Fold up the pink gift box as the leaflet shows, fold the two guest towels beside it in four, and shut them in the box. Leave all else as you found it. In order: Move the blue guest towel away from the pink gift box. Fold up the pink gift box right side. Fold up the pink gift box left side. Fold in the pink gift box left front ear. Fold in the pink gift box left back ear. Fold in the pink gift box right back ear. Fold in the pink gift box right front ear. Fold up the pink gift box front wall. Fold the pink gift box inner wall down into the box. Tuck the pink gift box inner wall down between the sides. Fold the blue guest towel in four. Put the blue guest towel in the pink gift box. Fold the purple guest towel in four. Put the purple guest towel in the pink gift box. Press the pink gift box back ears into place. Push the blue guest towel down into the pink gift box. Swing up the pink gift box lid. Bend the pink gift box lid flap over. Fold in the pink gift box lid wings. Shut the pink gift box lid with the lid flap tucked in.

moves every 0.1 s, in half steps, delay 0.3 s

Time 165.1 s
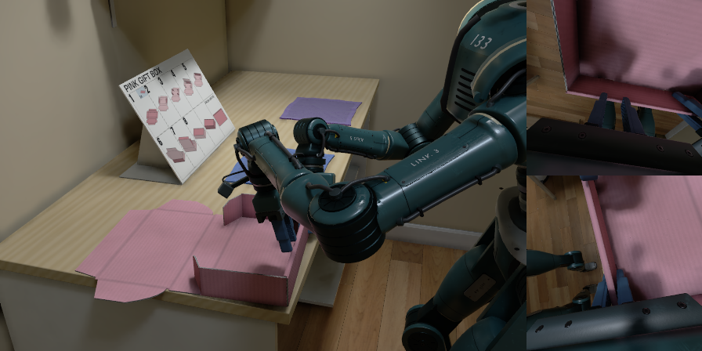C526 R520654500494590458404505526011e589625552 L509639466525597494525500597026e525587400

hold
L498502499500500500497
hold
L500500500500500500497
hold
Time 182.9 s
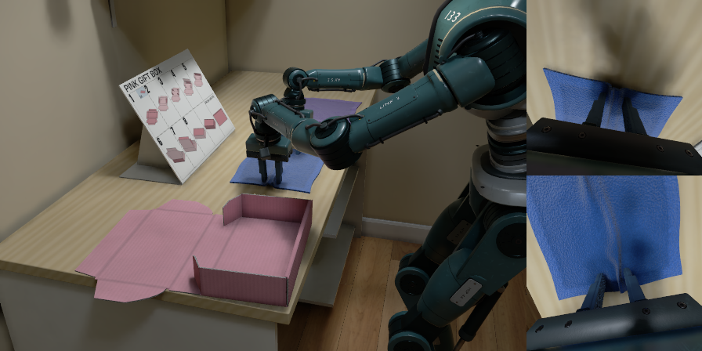C526 R517657616494598483405500532029e593606638 L501656569505598517405500532030e533598493

hold
hold
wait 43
R502504501501500498493 L500504500498500499497
hold
L501504498500500500497
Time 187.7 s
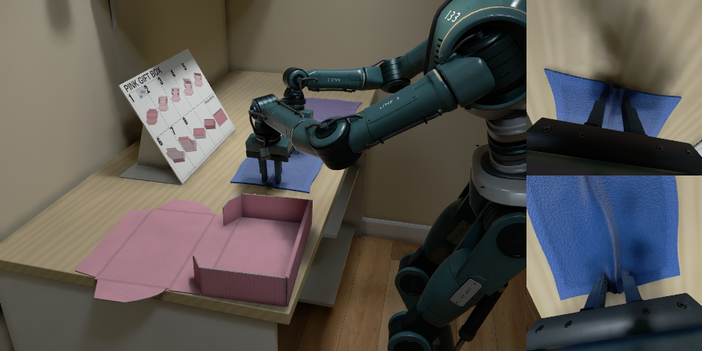C526 R517657616494598483405500532026e593606638 L501656569505598517405499532027e533598493

R500504500500500500500
L501504498500500500497
hold
L498504499
hold
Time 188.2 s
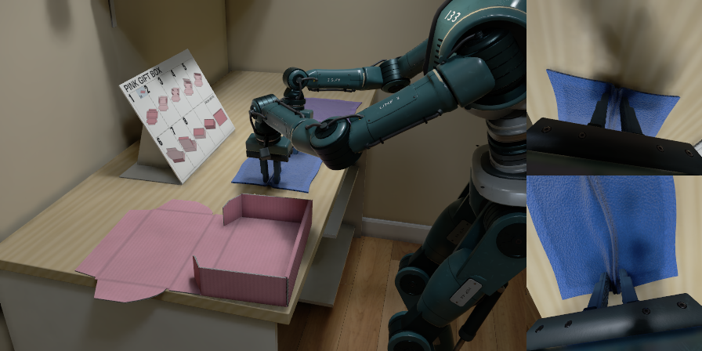C526 R517657616494599484405500532019e593606638 L501656569505598517405499532018e533598493

R502504501500500500493 L500504500498500499497
L500504500498500499497
L500504500500500500497
hold
hold
hold
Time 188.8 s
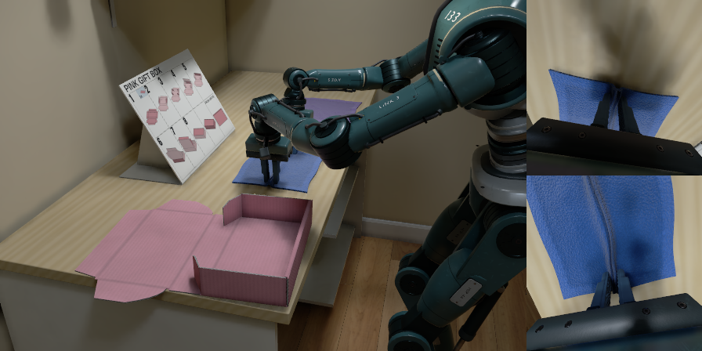C526 R517657616494598484405499532013e594606639 L501656569505598517405500532013e533598493

R500504500500500500495 L501504498500500500497
hold
L501504498498500499497
hold
hold
hold
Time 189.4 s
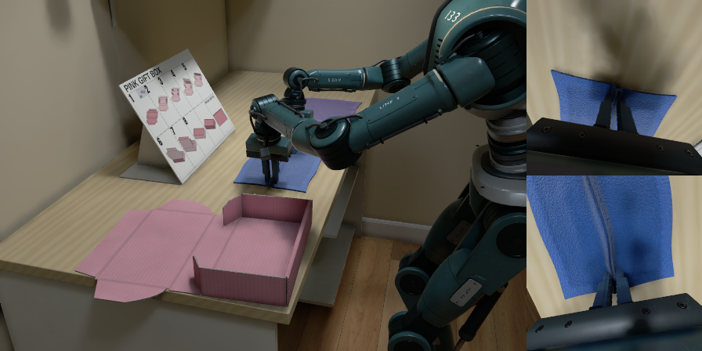C526 R517657616494598484405499532009e594606639 L501656569505598517405499532008e533598493

L498504499500500500497
hold
hold
hold
hold
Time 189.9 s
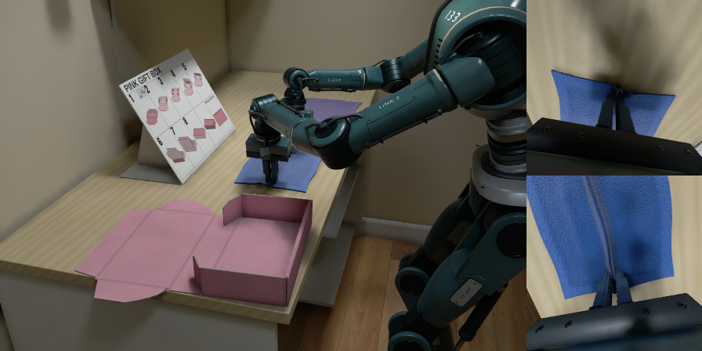C526 R517657616494598484405499532009e594606639 L501656569505598517405500532007e533598493

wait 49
R498494503 L497494501
R496484502 L496484500
R493478503e492496498 L495478501e491484499
R493474503e490496497 L493474500
R491468504 L489468503
R486464503 L485464505
R485460505 L484460507
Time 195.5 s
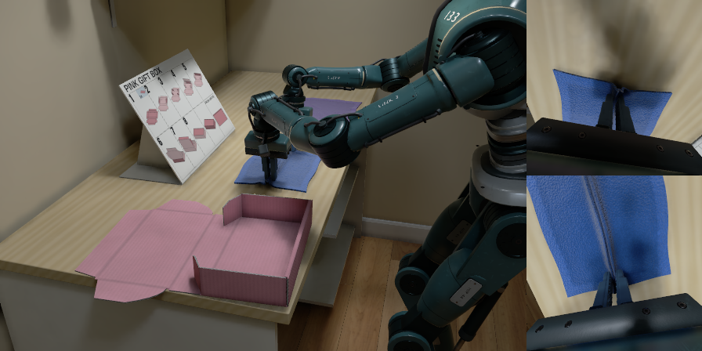C526 R516654616494598484405499532008e592605638 L501653569505598517405500532007e532596493

R485460505 L485460505
R485460505 L485460505
R485462505 L484462504
R487466506501500498500 L485466505
R488468504 L488468504
